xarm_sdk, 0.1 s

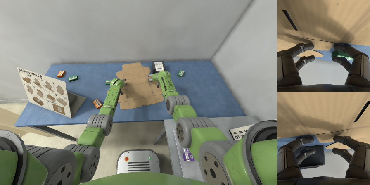R 785 -171 15, 64 13 -76, -10 99 9, 45, tips 18 -31 130, 18 31 131, -18 31 131, -18 -31 131. L 717 162 15, 64 12 -76, -29 95 -9, 46, tips 18 31 130, 18 -31 131, -18 -31 131, -18 31 131. Base. Head -2 56. Camera 104 -3 778, 56 -2 -83, -3 -100 0
right.set_servo_cartesian([784.8, -170.7, 14.7, 173.5, 40.2, -178.3])
right.set_gripper_position(306)
right.move_thumb(18.4, -30.5, 129.8)
right.move_index(18.4, 30.9, 130.5)
right.move_middle(-18.4, 30.8, 130.5)
right.move_ring(-18.4, -30.8, 130.7)
left.set_servo_cartesian([716.8, 161.7, 15.1, -173.3, 40.0, -159.0])
left.set_gripper_position(307)
left.move_thumb(18.4, 30.7, 130.4)
left.move_index(18.4, -30.8, 130.7)
left.move_middle(-18.4, -30.8, 130.7)
left.move_ring(-18.4, 30.7, 130.7)
base.move(0.0, 0.0, 0.0)
head.move(-1.9, 56.0)

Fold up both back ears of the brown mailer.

right.set_servo_cartesian([782.3, -168.6, 12.4, 173.4, 40.1, -178.4])
right.set_gripper_position(310)
right.move_thumb(18.4, -30.7, 130.4)
right.move_index(18.4, 31.1, 130.6)
right.move_middle(-18.4, 31.1, 130.6)
right.move_ring(-18.4, -30.3, 130.8)
left.set_servo_cartesian([715.8, 159.6, 13.2, -173.2, 39.8, -158.8])
left.set_gripper_position(311)
left.move_thumb(18.4, 31.1, 130.8)
left.move_index(18.4, -31.0, 131.1)
left.move_middle(-18.4, -31.0, 131.1)
left.move_ring(-18.4, 31.0, 131.1)
base.move(0.0, -0.1, 0.0)
